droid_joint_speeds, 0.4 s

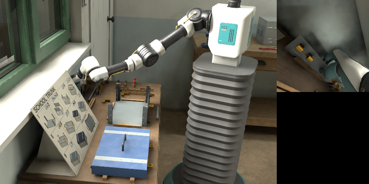R joints 44 35 34 -15 -69 45, 445 -692 96, -33 -12 -94, 34 -94 0, 0, tips 15 40 123, 24 52 125, 6 53 124, -10 38 59, -21 38 54. Torso joints 359. Base. Camera 1725 233 765, -85 -37 -38, -41 91 4

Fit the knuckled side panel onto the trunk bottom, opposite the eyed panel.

[-0.07, 0.05, 0.29, 0.10, -0.21, -0.10, 1.00, 0.000, 0.000, 0.000, 0.000, 0.000, 0.000, 0.000, 0.000, 0.000, 0.000, 0.000, 0.000, 0.000, 0.000, 0.000, 0.000, 0.000, 0.000, 0.000]
